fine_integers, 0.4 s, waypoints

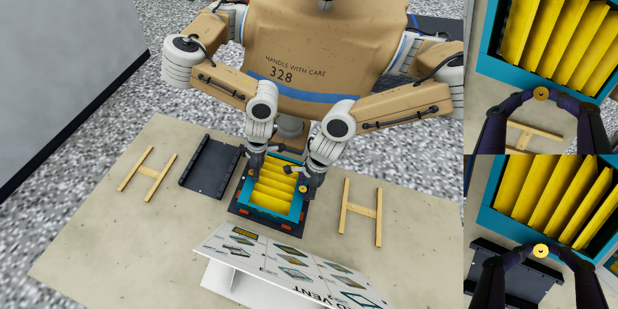R 322 -64 73, 0 0 -100, 90 43 0, 22, tips 0 -20 145, 0 19 146. L 325 106 73, 0 0 -100, -90 -43 0, 23, tips 0 21 145, 0 -19 146. Base. Camera 709 12 740, -53 -21 -82, -36 93 -1
32182,-6374,7282,-16769,-26538,-7,2222,0,-1965,14537,0,1916,14594,32466,10592,7252,26520,-16831,55,2274,0,2062,14508,0,-1872,14563,0,0,0

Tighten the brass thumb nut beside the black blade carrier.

32256,-6587,7233,-16739,-26585,19,3411,0,-2525,14631,0,2495,14689,32441,10606,7224,26589,-16713,35,2904,0,2257,14504,0,-2359,14556,2,2,1
